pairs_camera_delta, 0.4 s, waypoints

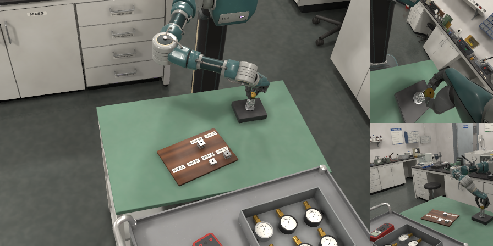R 273 -119 2031, -5 65 76, 68 -54 50, 19, tips 13 30 123, 24 63 124, 7 65 125, -11 43 56, -22 42 51. Base. Camera 2351, 5 -66 -75

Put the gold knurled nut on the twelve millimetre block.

position x=-1 y=-1 z=+1 rotation rx=-2.7 ry=+28.1 rz=+33.0 grip=-15 thumb thumb_x=+4 thumb_y=+18 thumb_z=-6 index index_x=-2 index_y=-10 index_z=-3 middle middle_x=-1 middle_y=-9 middle_z=-4 ring ring_x=+0 ring_y=+0 ring_z=+0 little little_x=+0 little_y=+0 little_z=+0 | base forward=+0 left=+0 turn_left=+0.0
